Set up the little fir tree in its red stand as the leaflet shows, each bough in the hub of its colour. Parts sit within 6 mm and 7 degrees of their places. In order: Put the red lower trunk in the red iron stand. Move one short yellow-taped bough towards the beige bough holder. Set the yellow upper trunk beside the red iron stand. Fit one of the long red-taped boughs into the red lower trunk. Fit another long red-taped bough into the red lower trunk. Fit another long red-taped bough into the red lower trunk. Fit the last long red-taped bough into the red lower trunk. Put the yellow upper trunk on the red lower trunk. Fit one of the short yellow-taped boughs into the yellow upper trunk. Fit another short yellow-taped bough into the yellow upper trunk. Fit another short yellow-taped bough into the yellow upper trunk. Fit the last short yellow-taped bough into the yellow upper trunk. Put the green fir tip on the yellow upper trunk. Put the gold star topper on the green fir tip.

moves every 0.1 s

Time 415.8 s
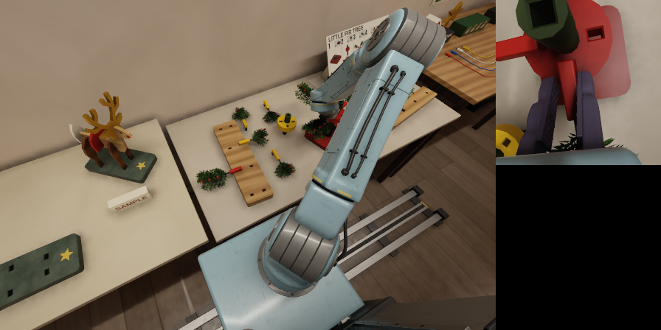C556 R587663418547577542570496429018e570556352

hold
hold
hold
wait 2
R500497498
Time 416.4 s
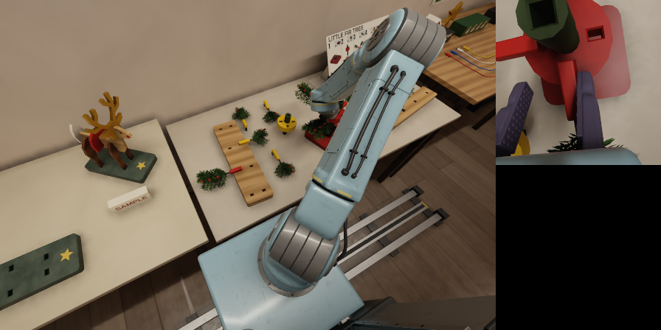C556 R587663418547577542570496429044e570556352

R499493495
R495482490
R488473485
R475473480502502499500e484475485
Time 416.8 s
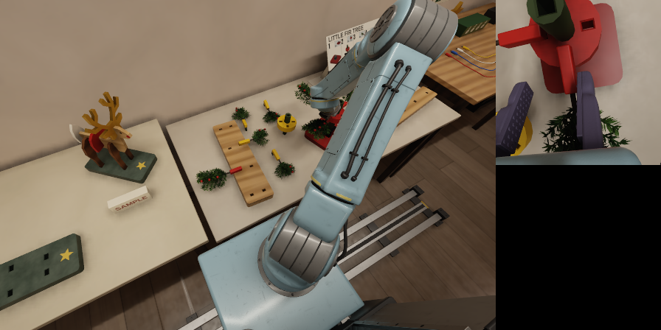C556 R584656414547577542570496429044e567549348

R463481478503504497500e479480492
R455487478504505496500e472485499
R451491477504506496500e468490503
R449495476504506496500e466494507
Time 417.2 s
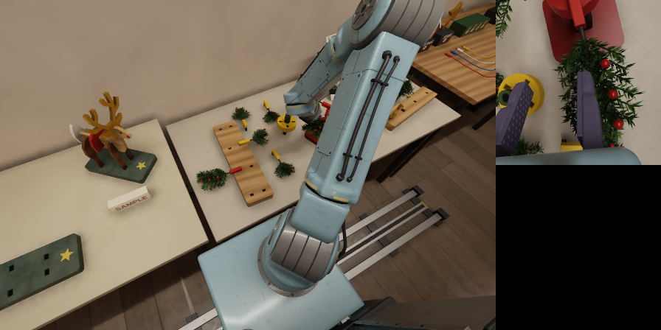C556 R563649403555572543564497423044e556542346

R451500476503506496500e466499511
R452509476503506497500e467507517
R453517477502506498500e467515523
R454521478501505498500e467519525
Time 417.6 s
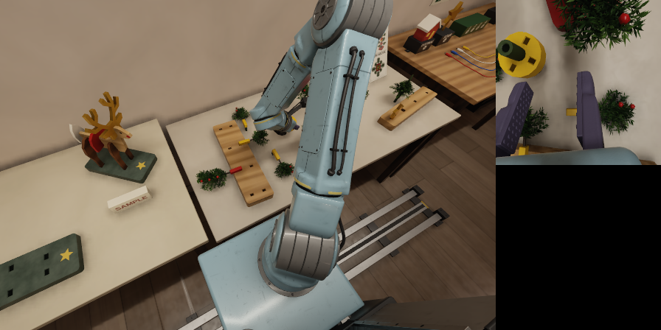C556 R545653394561568542558498418044e542544353

R454522477501505499500e465523525
R453523476500506500500e464525524
R453523476500506500500e463526522
R454523477500505501500e464527519
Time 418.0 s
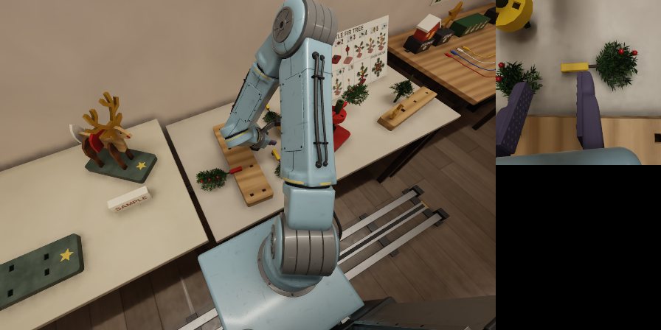C556 R522664382564567537550499414044e526555363

R453523477499505502500e464528516
R454523477499506502500e465528514
R453524477499506503500e465530512
R454524477499505503500e467530510
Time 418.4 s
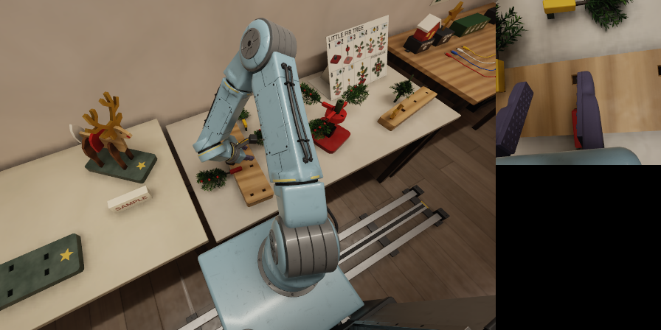C556 R502673373565570531543500410044e511567369

R456524478499505503500e468530508
R464521482499504503500e474525505
R475515487499503503500e483518503
R487508493
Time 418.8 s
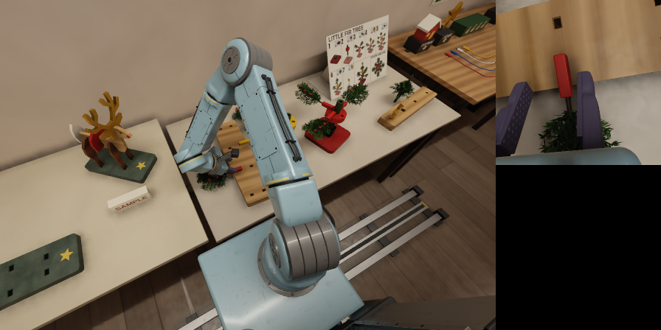C556 R489681366564573526538500408044e499578371

hold
hold
hold
R502506503
R505513506
